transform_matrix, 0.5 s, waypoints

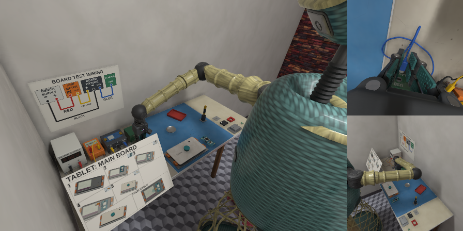R 697 -264 45, 4 -3 -100, 59 81 0, 16. Base. Camera 327 486 853, 18 -79 -59, -97 -25 4
matrix: -0.807 0.589 0.041 0.697 0.588 0.808 -0.025 -0.264 -0.048 0.004 -0.999 0.045; gripper: 0.016
base: 0.000 0.000 0.000

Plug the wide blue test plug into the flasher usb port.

matrix: -0.805 0.592 0.046 0.705 0.591 0.806 -0.026 -0.270 -0.053 0.006 -0.999 0.043; gripper: 0.000
